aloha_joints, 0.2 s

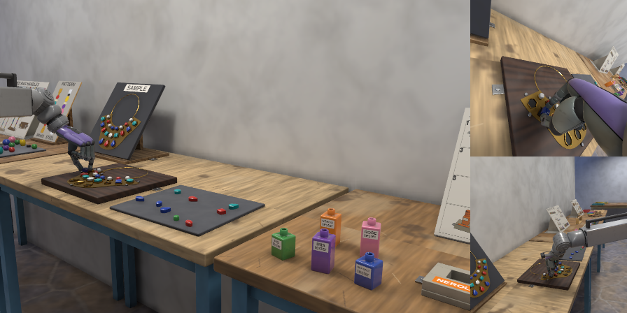R joints -25 85 248 -37 -81 86, 783 221 46, 0 0 -100, 55 -84 0, 0, tips 15 39 122, 15 68 123, 6 35 82, -9 31 74, -18 32 66. Torso joints 589. Base. Camera -114 -868 363, 84 51 -21, 52 -86 0
[-0.432, 1.486, 0.248, -0.644, -1.413, 1.503, 0.00, 0.015, 0.039, 0.122, 0.015, 0.068, 0.123, 0.006, 0.035, 0.082, -0.009, 0.031, 0.074, -0.018, 0.032, 0.066, 0.589, 0.000, 0.000, 0.000]

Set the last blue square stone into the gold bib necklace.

[-0.431, 1.481, 0.250, -0.645, -1.408, 1.506, 0.00, 0.015, 0.041, 0.121, 0.016, 0.066, 0.122, 0.006, 0.034, 0.082, -0.009, 0.030, 0.074, -0.017, 0.032, 0.067, 0.589, 0.000, 0.000, 0.000]
